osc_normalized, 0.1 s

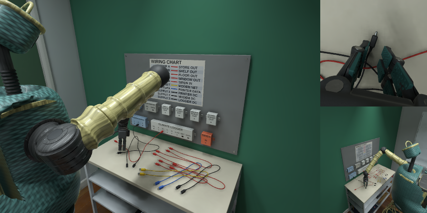R 622 119 52, -7 9 -99, 76 65 0, 28. Camera -180 -747 766, 79 52 -34, 54 -84 -2

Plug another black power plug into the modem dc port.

[-0.009, -0.011, -0.045, -0.017, -0.013, -0.017, 0.55]
